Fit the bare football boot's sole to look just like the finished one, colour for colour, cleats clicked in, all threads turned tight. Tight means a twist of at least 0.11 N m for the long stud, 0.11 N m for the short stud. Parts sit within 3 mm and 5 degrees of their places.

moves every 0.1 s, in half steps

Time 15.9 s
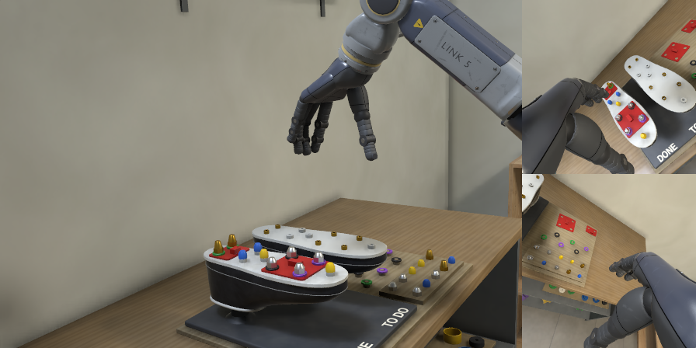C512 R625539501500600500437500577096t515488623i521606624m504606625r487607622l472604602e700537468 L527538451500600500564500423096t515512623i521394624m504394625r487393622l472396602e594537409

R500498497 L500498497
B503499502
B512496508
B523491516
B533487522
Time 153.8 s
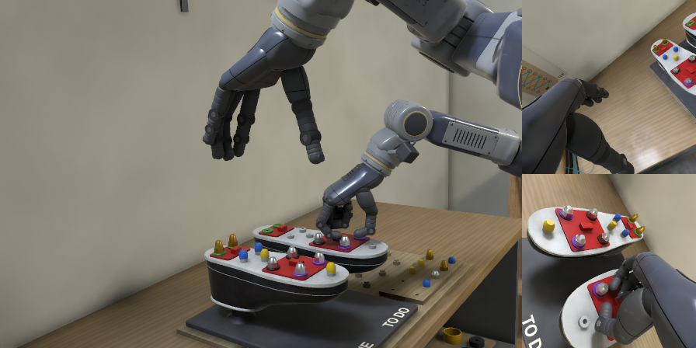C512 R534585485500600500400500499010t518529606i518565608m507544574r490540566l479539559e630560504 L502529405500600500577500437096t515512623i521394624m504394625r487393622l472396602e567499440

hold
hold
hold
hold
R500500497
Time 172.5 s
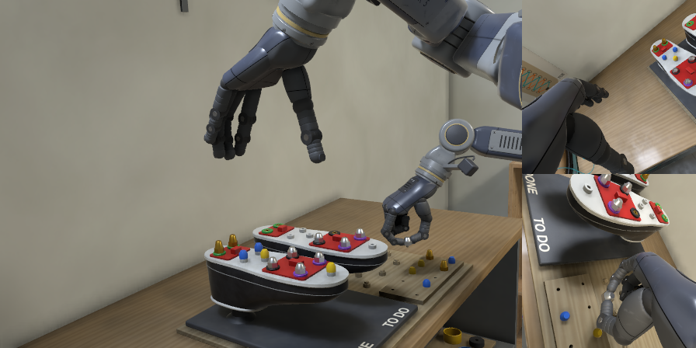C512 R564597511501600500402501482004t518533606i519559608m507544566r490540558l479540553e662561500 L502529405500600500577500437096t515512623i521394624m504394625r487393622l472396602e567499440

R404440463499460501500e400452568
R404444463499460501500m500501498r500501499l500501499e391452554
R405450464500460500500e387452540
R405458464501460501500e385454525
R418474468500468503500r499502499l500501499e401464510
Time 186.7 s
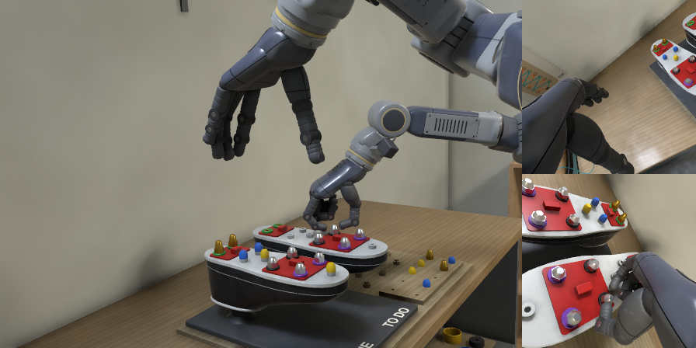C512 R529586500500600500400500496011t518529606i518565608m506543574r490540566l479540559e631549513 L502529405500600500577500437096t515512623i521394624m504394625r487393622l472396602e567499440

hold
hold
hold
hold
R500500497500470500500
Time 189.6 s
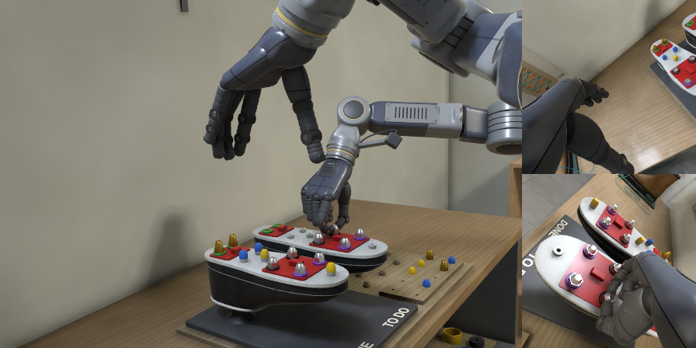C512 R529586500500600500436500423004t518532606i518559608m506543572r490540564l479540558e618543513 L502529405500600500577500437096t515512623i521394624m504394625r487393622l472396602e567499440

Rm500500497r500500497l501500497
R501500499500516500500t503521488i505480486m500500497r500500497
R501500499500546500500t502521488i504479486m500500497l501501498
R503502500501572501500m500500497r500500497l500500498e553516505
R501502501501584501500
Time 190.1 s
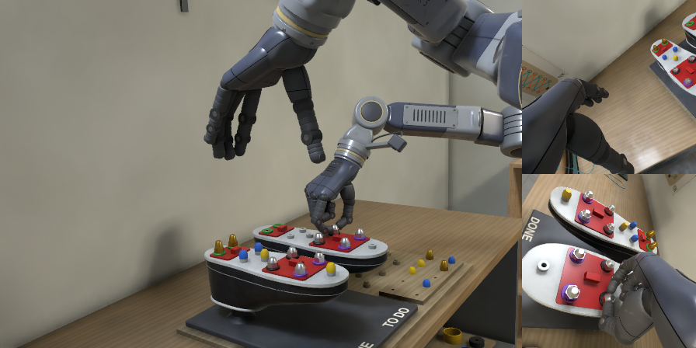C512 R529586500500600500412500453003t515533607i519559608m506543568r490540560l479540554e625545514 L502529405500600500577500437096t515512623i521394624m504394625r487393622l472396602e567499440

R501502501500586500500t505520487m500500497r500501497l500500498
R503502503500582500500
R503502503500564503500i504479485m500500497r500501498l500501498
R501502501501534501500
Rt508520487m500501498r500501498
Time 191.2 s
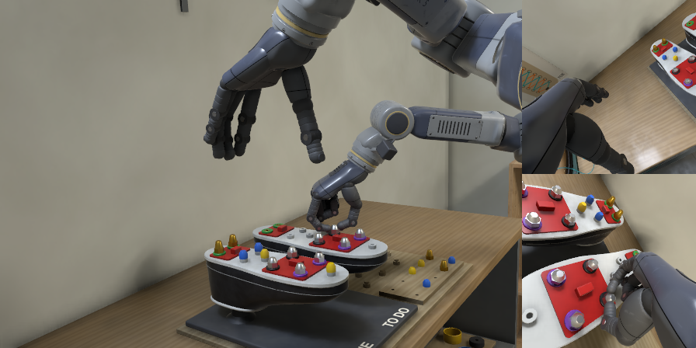C512 R529586499499600500400499503004t513533607i519559609m506545563r490543556l478542551e631548513 L502529405500600500577500437096t515512623i521394624m504394625r487393622l472396602e567499440

R500498497500500500500
hold
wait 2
Rt508516490i503483489
Rt503506497i501494497
Rt500499500i500501500
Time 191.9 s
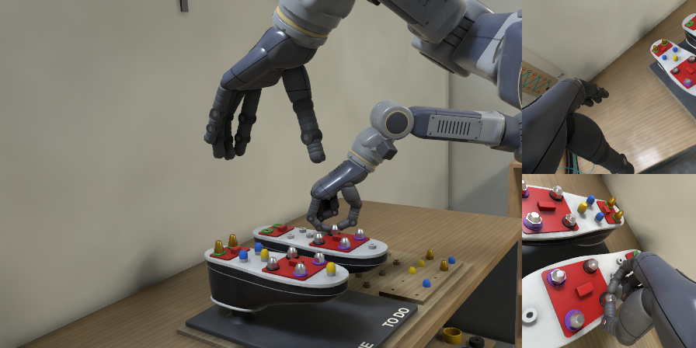C512 R529586499499600500400499502004t513533607i519559609m506545563r489543556l478542551e631548513 L502529405500600500577500437096t515512623i521394624m504394625r487393622l472396602e567499440

Rt500498500i500502500
Rt500496501i500504500
Rt500495501i500505500
R503500497t502494500i499507499m500499505r500498504l501498503
Rt503497499m500498507l500499503
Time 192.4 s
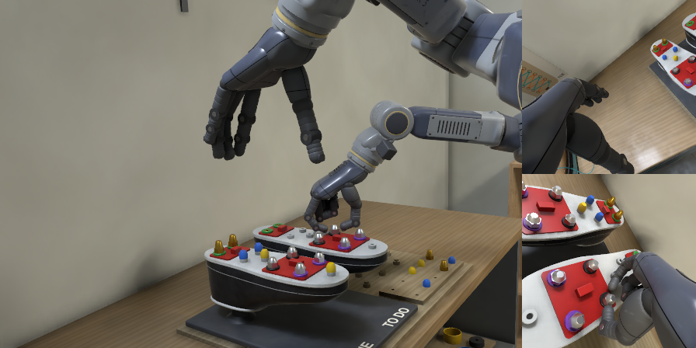C512 R529586499499600500400499503014t514526607i518566608m506544565r490542558l478541552e631548513 L502529405500600500577500437096t515512623i521394624m504394625r487393622l472396602e567499440

Rt504499499i499503499m500499509r500498507l501498505
Rm500500506r500500504
R501496499i499499500m500501504r500500502
R507482504501504499500r500500502l500500502
R520468510t500501500
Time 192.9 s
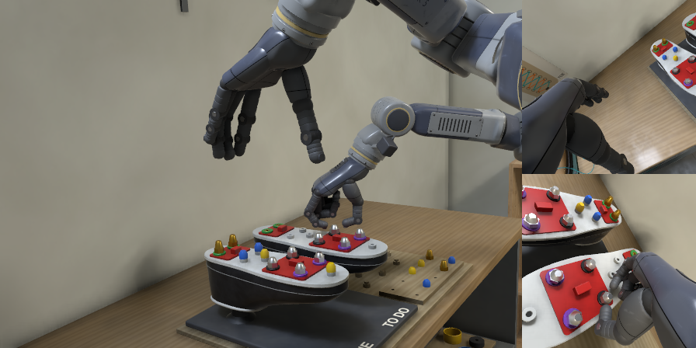C512 R530583500500600500400500505014t517526607i517567608m506544573r490541563l478539557e631548513 L502529405500600500577500437096t515512623i521394624m504394625r487393622l472396602e567499440

R548476522500504500500m500500501r500500502l500500502
R575494531r500500502
R591514537500504500500l501500501e590516488
R595528541l501500501e594518478
R594538540499504499500r500499501e591524466
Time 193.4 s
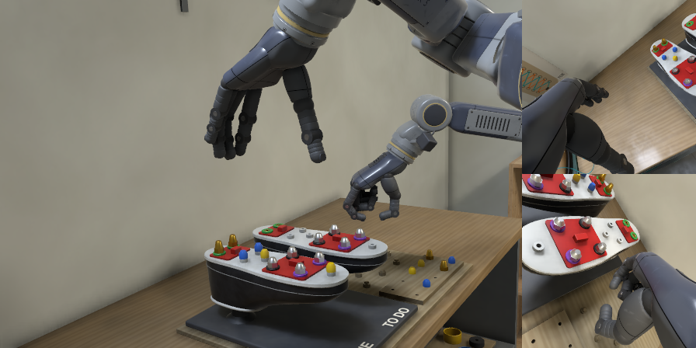C512 R552586510499600500400499508013t517527607i517567608m506543574r490541565l479539559e651551511 L503529405500600500577500437096t515512623i521394624m504394625r487393622l472396602e567499440

R589544536e585526458
R586550536501504499500e579524453
R586552536501504499500e573520447
R586554536e566518446
R582556535500504500500e554516447
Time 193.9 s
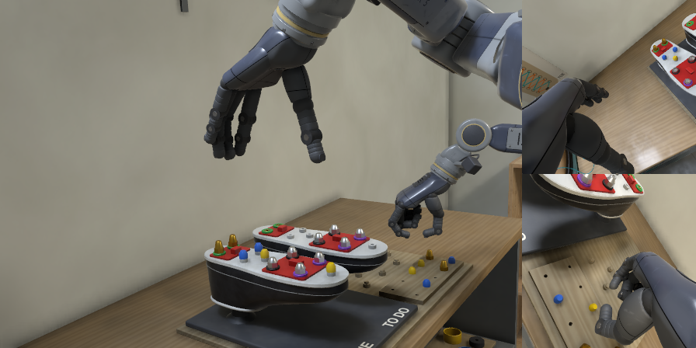C512 R576600521500600500401500511013t517527607i517567608m506543574r490540566l479539559e673557497 L502529405500600500577500437096t515512623i521394624m504394625r487393622l472396602e567499440

R575558531e545514451
R568558527499504499500
R546550518
R527538509
R511520502
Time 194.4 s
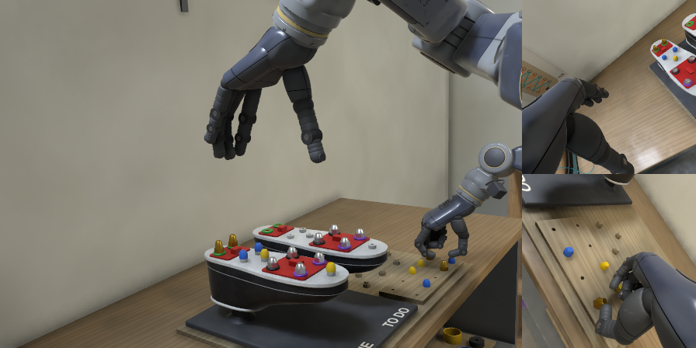C512 R589614526500600499401500514013t517527607i517567608m506543574r490540566l479539559e681561486 L502529405500600500577500437096t515512623i521394624m504394625r487393622l472396602e567499440

R506504500501500499500
hold
R500498497
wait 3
R498496496
hold
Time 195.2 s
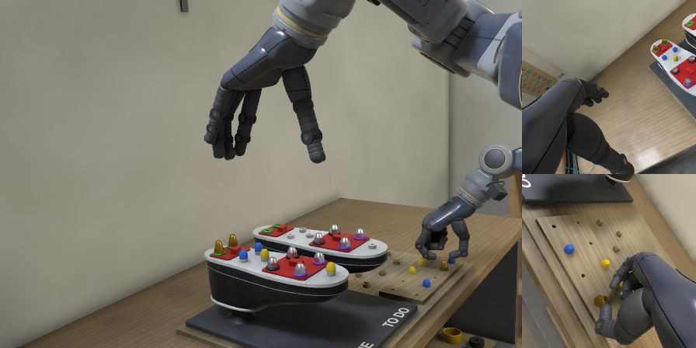C512 R589614526500600500401500514013t517527607i517567608m506543574r490540566l479539559e681561486 L502529405500600500577500437096t515512623i521394624m504394625r487393622l472396602e567499440

R500498497
hold
hold
R500510497
R503520497
R503524497
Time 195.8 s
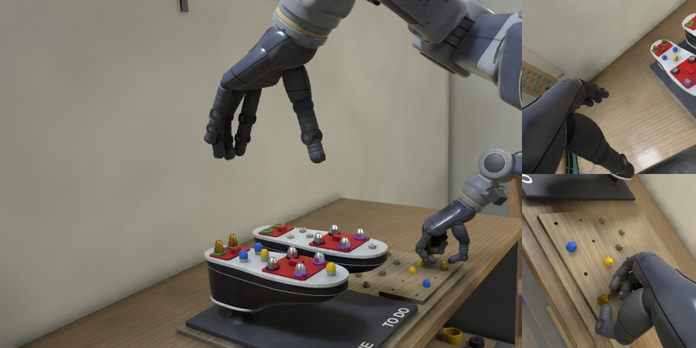C512 R589617526500600500401500514013t517527607i517567608m506543574r490540566l479539559e681562485 L502529405500600500577500437096t515512623i521394624m504394625r487393622l472396602e567499440

R500522497
R500516497
R500508497
R501504499
hold
hold
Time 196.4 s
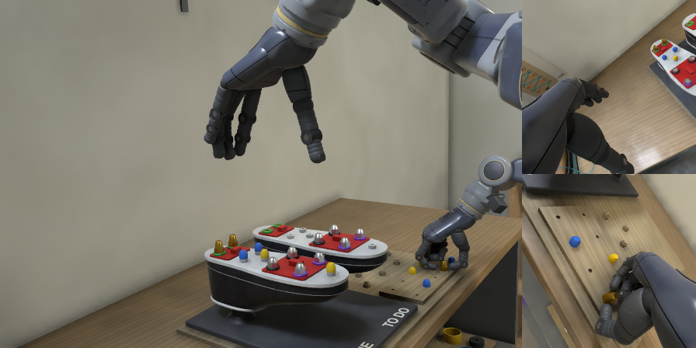C512 R589620526500600500401500514013t517527607i517567608m506543574r490540566l479539559e680563484 L502529405500600500577500437096t515512623i521394624m504394625r487393622l472396602e567499440

Rt501504500i501496500
Rt501505500i501495500
hold
Ri500495500
hold
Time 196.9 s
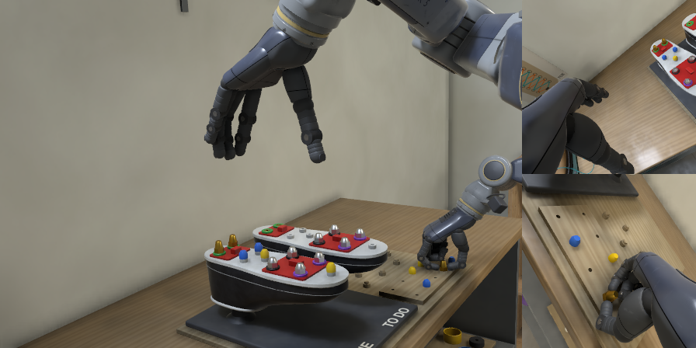C512 R589620526500600500401500514005t518532607i518561608m506543574r490540566l479539559e680563484 L502529405500600500577500437096t515512623i521394624m504394625r487393622l472396602e567499440

Rt499502500i500495501
Rt500500499i500499500
R500500497t500503498i500497498m500500498r500501498l500500498
Rt501506496i501494496m500500497r500500497
Rm500500497r500500497l501500497
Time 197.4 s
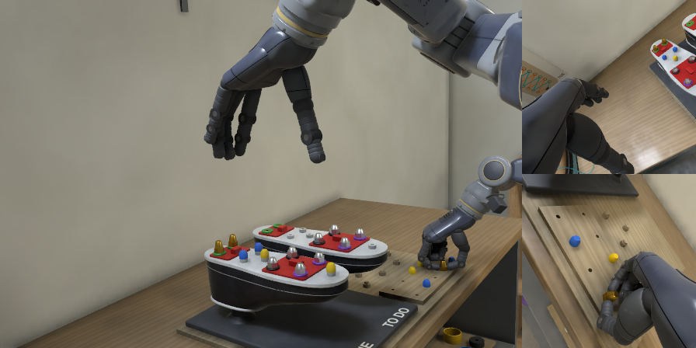C512 R589620527500600500401500514004t518532606i518560607m506544572r490540564l479539558e680563484 L502529405500600500577500437096t515512623i521394624m504394625r487393622l472396602e567499440

R500494497t501507497i502492497m500500497r500500497
R500476497i501492497m500500497r500500497l501501498
R493456496m500500497r500500497l500500498
R467440492500508500500m500500497r500500497l500500498e491484527
R437434486500516500500e471488541
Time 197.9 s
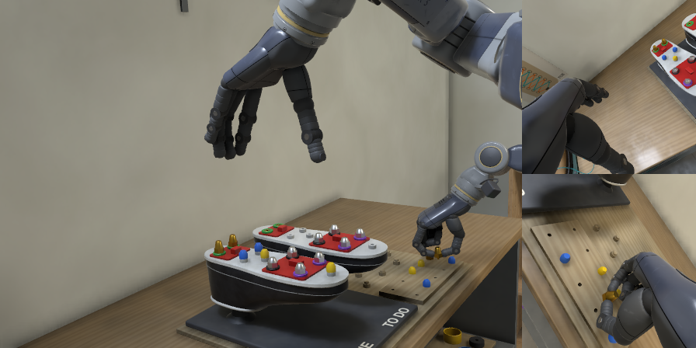C512 R584610526500600500402500518004t518533606i518559608m506544567r490540560l479540554e680561487 L503529405500600500577500437096t515512623i521394624m504394625r487393622l472396602e567499440

R416438482500518500500m500500497r500501497l500501498e451494550
R404444480501520501500
R400448479501520501500m500500497l500501498
R399452477500520500500
R397454479500522500500m500501498r500501499l500501499
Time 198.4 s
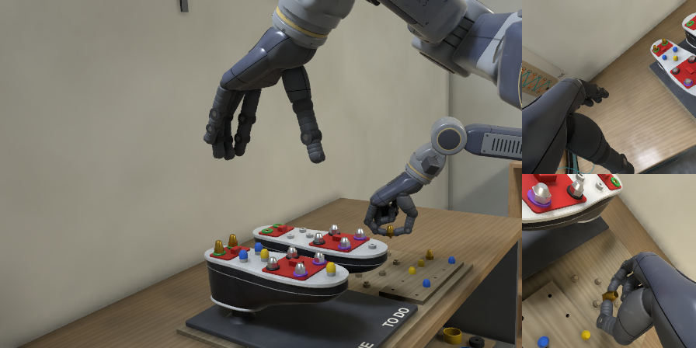C512 R558596521501600500406501535004t518533606i518559608m506544564r490541557l478541552e661560501 L502529405500600500577500437096t515512623i521394624m504394625r487393622l472396602e567499440

R397454479501522501500e397480547
R396458478501520501500e393472540
R394460476501520501500r500501499e387470529
R394462476501520501500e383468518
R394464476501520501500e383464506
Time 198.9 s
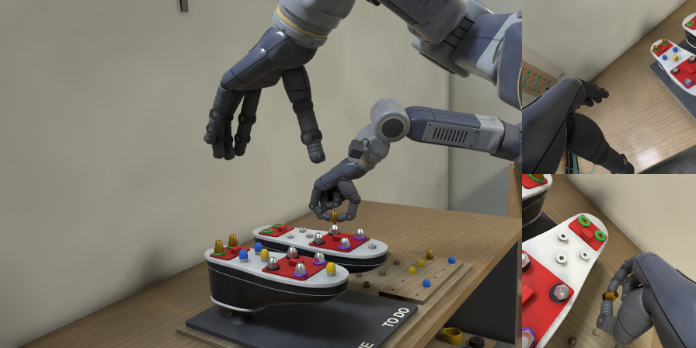C512 R529585516500600500415500553004t518533606i518559608m506545563r490542556l478542551e631553511 L502529405500600500577500437096t515512623i521394624m504394625r487393622l472396602e567499440

R394468476499520501500e382460495
R394472476499520501500e385458484
R397480476501520501500e390460472
R407490477501518501500e402466465
R433506484501510501500
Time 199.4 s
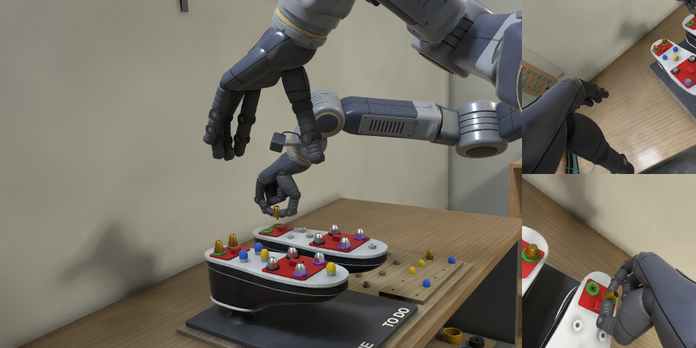C512 R501581510500600499426501567004t518533606i518559608m506545563r490542556l478542551e600542505 L502529405500600500577500437096t515512623i521394624m504394625r487393622l472396602e567499440

R460518490501504501500
R484514496501502501500
R499504499
hold
hold
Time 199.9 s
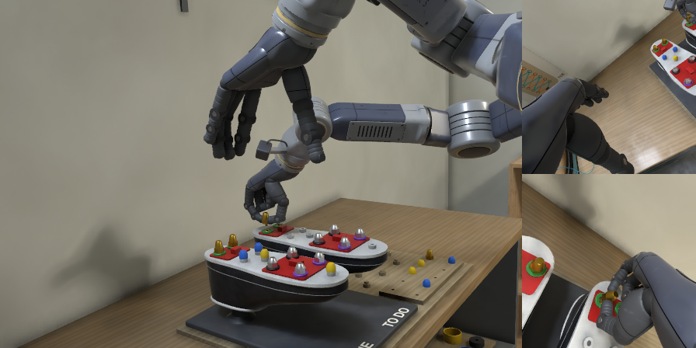C512 R498583510500600500427500568004t518533606i518559608m506545563r490542556l478542551e595541502 L502529405500600500577500437096t515512623i521394624m504394625r487393622l472396602e567499440

hold
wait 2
R503498500
hold
Rt500507497i502492495r499501500
hold
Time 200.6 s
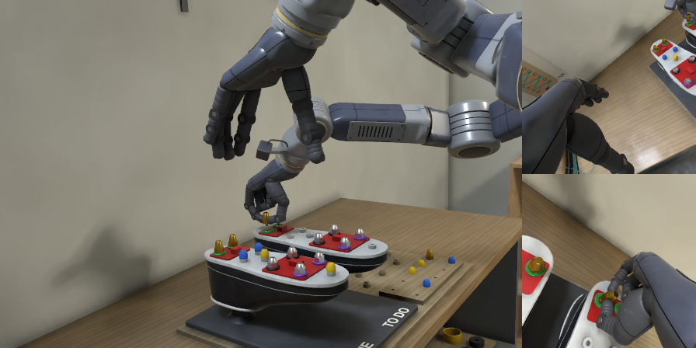C512 R498583510500600500427500568004t518533606i518559608m506545563r490543556l478542551e595541502 L502529405500600500577500437096t515512623i521394624m504394625r487393622l472396602e567499440

hold
R501504499
R501510499
R501512499
R501508499
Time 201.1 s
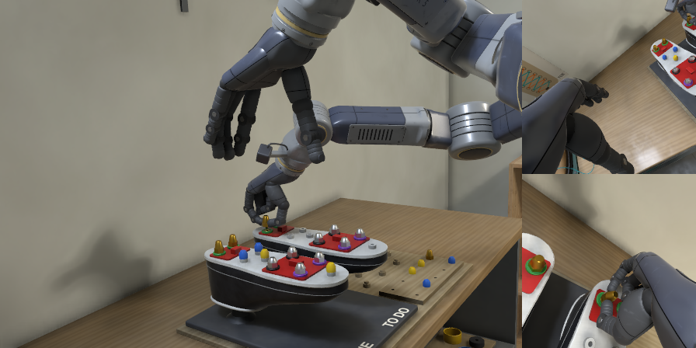C512 R498585510500600500427500568004t518533606i519559608m506545563r490543556l478542551e595542502 L502529405500600500577500437096t515512623i521394624m504394625r487393622l472396602e567499440

R503506497
R503504497500504500500
R503502497500526500500
R503498497500548500500
R504498496500564500500
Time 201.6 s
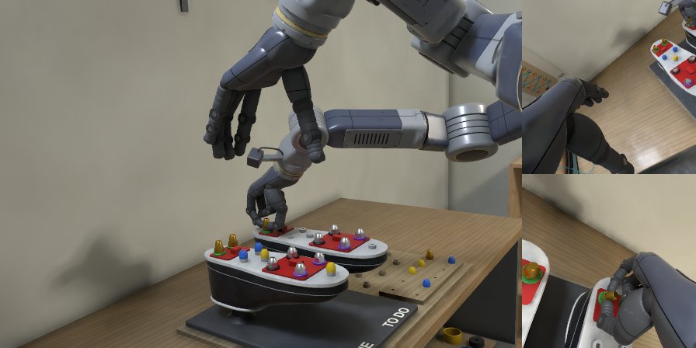C512 R498586510500600500441500580004t518533607i519559608m506545563r490543556l478542551e592542499 L502529405500600500577500437096t515512623i521394624m504394625r487393622l472396602e567499440

R504498496500570500500e444476457
R504498496500568500500
R504498496501558501500
R504498496501534499500
R503498497500512500500
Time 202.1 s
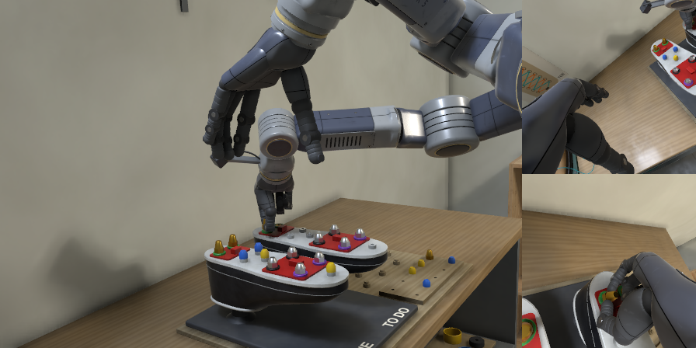C512 R498586510500600500490500600004t518533606i519559608m506545563r490543556l478542551e580537488 L502529405500600500577500437096t515512623i521394624m504394625r487393622l472396602e567499440

R503498497
hold
Rt501505498i501494497
Rt500502499i500498499
Rt500499500i500501500
Rt500498500i500502500
Rt500496501i500503500
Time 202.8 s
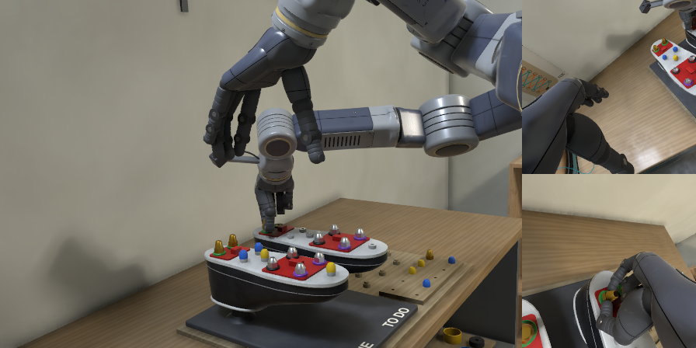C512 R498586510500600500491500600007t518531606i519562608m506545563r490543556l478542551e580537488 L502529405500600500577500437096t515512623i521394624m504394625r487393622l472396602e567499440

Rt500496500i500503500
Rt500498500
Ri499502500m500499504r500498503l500499501
R501498499500498500500m500498507r500497504l501497503
R503492500500492500500m500498507r500498507l501498505
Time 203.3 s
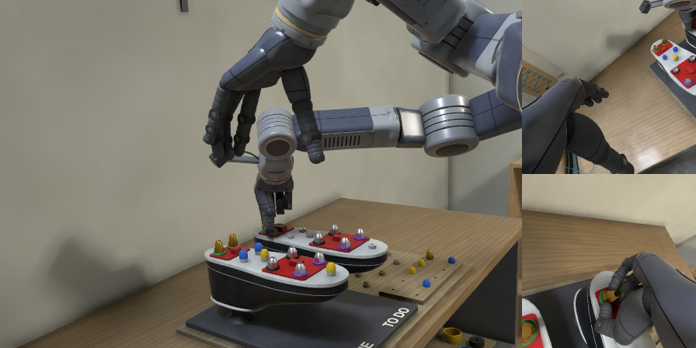C512 R498586510500600500490500599010t518529607i518565608m506543568r490540559l478539554e580537488 L502529405500600500577500437096t515512623i521394624m504394625r487393622l472396602e567499440

R501488499500486500500m500500506l501499503
R490492493m500501505r500500504l500500502
R480496487l500500502
R484496482r500500502
R501498484l501500502
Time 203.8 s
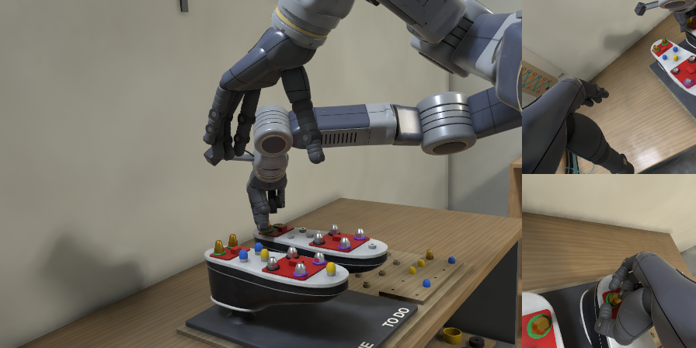C512 R495585507500600500484500599011t518529607i518565608m506543574r490540565l478539558e578536486 L502529405500600500577500437096t515512623i521394624m504394625r487393622l472396602e567499440

R531500496l501500502
R554500509r500500501
R549500529
R526502534i498495498
R479496516
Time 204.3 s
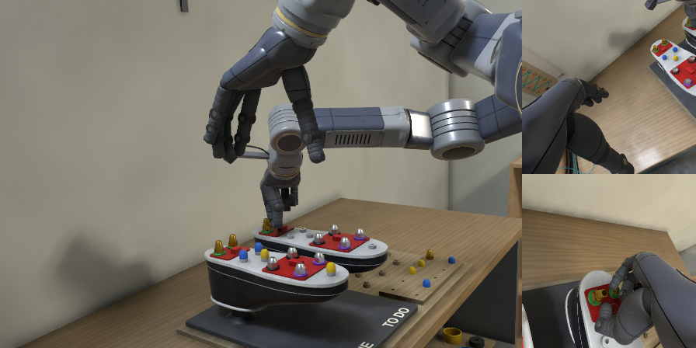C512 R501585512500600500485500599011t518528607i517565608m506544574r490540566l479539559e584539493 L503528405500600500577500437096t515512623i521394624m504394625r487393622l472396602e567499440

R450498495i500499500
R459498473
R490500466501500499500t502503499e491494489
R532502480e524514524
R557498500
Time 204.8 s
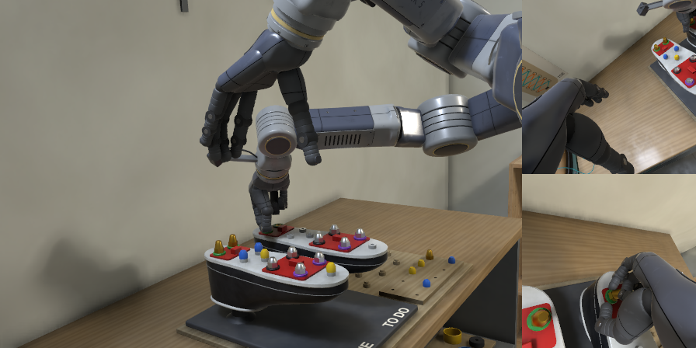C512 R496585506499600500482500598011t518529606i519567609m506544574r490540566l479539559e580537489 L501529404501600500577499437096t515512623i521394624m504394625r487393622l472396602e567499440

R553498508
hold
R517496496
hold
R494502503
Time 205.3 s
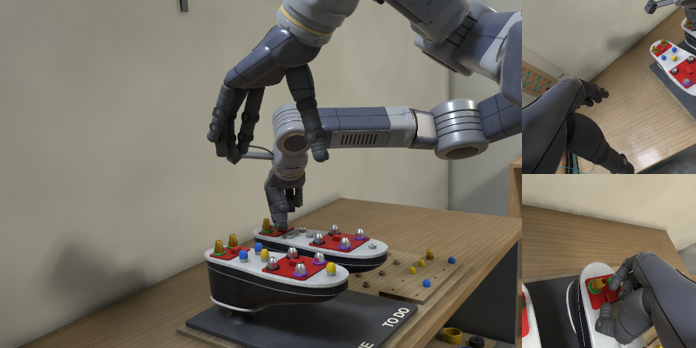C512 R503585508500600500484500599010t518529606i518565608m506544574r490540566l479539559e585539493 L503528405500600500577500437096t515512623i521394624m504394625r487393622l472396602e567499440

R492502517
R490500529
R471496517
R454496493
R465498473
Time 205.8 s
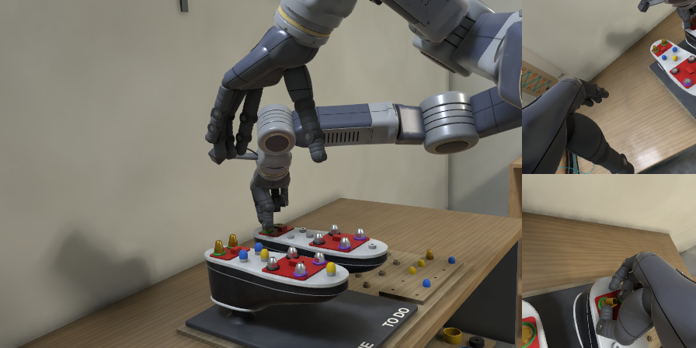C512 R495585511500600500484500599011t517528607i518565608m506544574r490540566l479539559e579536488 L503528405500600500577500437096t515512623i521394624m504394625r487393622l472396602e567499440

R493500466
R530500482
R557498503
R549500526
R534502540
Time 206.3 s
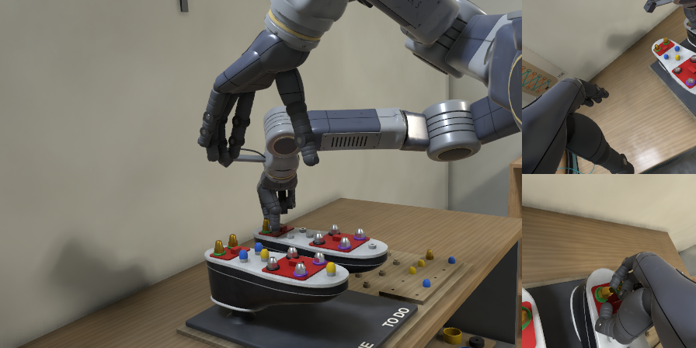C512 R501586510501600500484500599010t518529606i518565608m506544574r490540566l479539559e584539492 L501529405500600500577500437096t515512623i521394624m504394625r487393622l472396602e566499440

R484494518
R453498495
R458500472
R484502467e490492488
R528502482
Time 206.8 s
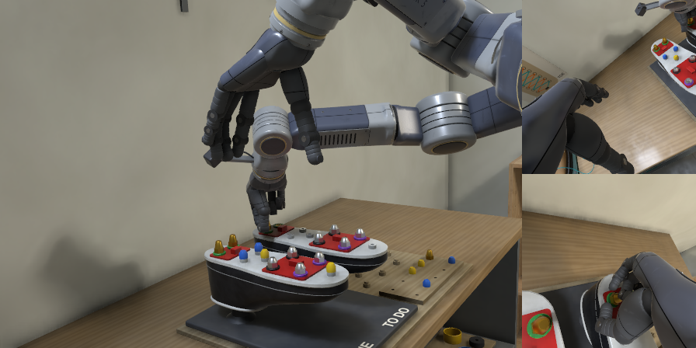C512 R495585507500600500484500599010t517529606i518565608m506544574r490540566l479539559e578535486 L501529404500600500577499437096t515512623i521394624m504394625r487393622l472396602e567499440

R557498503
R551496525
R527498533
R478496515
R449500494
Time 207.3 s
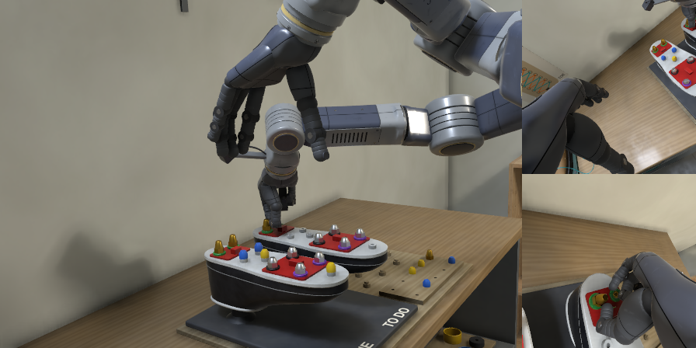C512 R499585512500600500484500599011t515528606i518565608m506544574r490540566l479539559e582537491 L504528405500600500577500437096t515512623i521394624m504394625r487393622l472396602e567499440

R458500472t501500500
R489502468
R530500482
R558498502
R551498525
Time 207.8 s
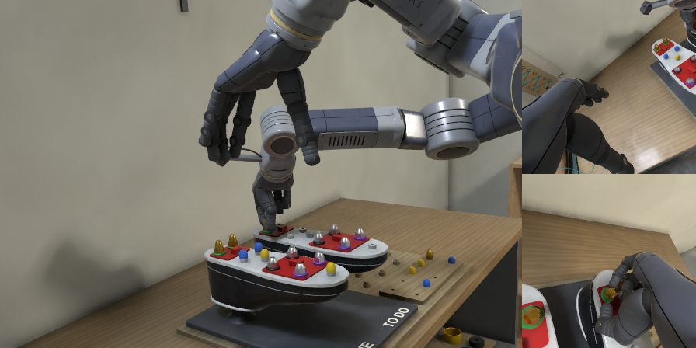C512 R500586508501600500484500599012t517529606i518567609m506544574r490540566l479539559e582538490 L501529405501600500577499437096t515512623i521394624m504394625r487393622l472396602e567499440

R527500533
R477496517
R447500495
R459500473
R489502468t503501500e493494490
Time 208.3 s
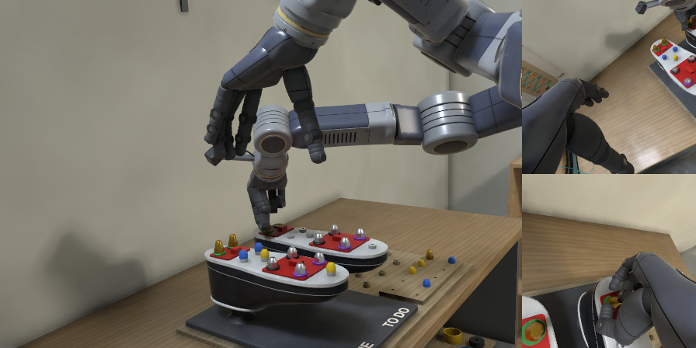C512 R494585508500600500484500599010t517529606i518565608m506544574r490540566l479539559e578535486 L502529404500600500577500437096t515512623i521394624m504394625r487393622l472396602e567499440

R530500482
R558496505
R551498525
R525500531
R477496517
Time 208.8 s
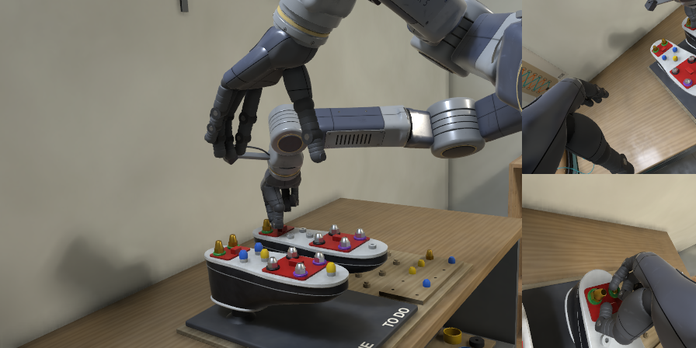C512 R501585512500600500484500599010t518529607i518565608m506544574r490540566l479539559e584539493 L503528405500600500577500437096t515512623i521394624m504394625r487393622l472396602e567499440

R447500495
R458500472t501500500
R489502468t503501500
R530500482
R558498502
